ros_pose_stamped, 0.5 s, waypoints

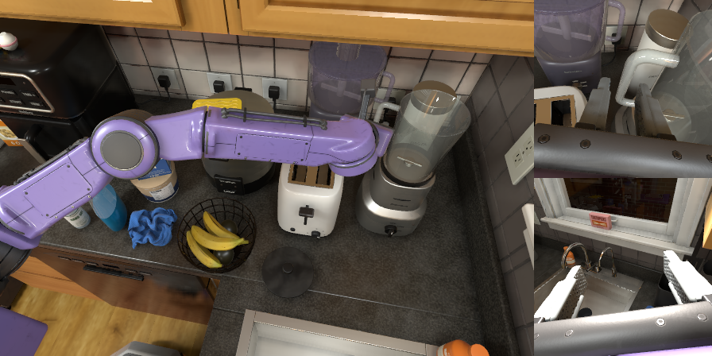R 501 -376 512, 87 44 -20, 48 -86 16, 94. L 677 645 300, 29 80 -53, 94 -33 1, 32. Camera 568 117 815, -14 56 -81, 98 19 -4
right_pose: {position: {x: 0.5010, y: -0.3763, z: 0.5117}, orientation: {x: -0.736, y: -0.242, z: -0.625, w: 0.097}}
right_gripper: {position: 0.0940}
left_pose: {position: {x: 0.6774, y: 0.6449, z: 0.3002}, orientation: {x: -0.712, y: -0.507, z: -0.400, w: 0.275}}
left_gripper: {position: 0.0323}

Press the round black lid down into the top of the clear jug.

right_pose: {position: {x: 0.5003, y: -0.3772, z: 0.5118}, orientation: {x: -0.736, y: -0.242, z: -0.625, w: 0.097}}
left_pose: {position: {x: 0.5818, y: 0.4519, z: 0.2794}, orientation: {x: -0.714, y: -0.450, z: -0.458, w: 0.280}}
